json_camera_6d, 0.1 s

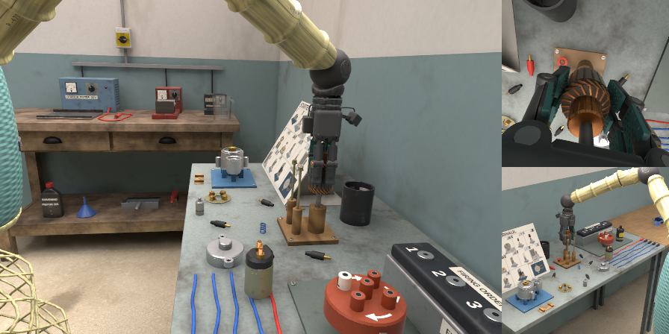R 162 14 788, -3 96 28, -3 28 -96, 53. Base. Camera 392, 3 -96 -29
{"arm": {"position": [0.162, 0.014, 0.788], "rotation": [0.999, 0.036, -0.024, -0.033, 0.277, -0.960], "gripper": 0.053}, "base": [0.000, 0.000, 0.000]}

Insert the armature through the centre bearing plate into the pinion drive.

{"arm": {"position": [0.162, -0.010, 0.780], "rotation": [0.999, 0.031, -0.026, -0.033, 0.282, -0.959], "gripper": 0.044}, "base": [0.000, 0.000, 0.000]}
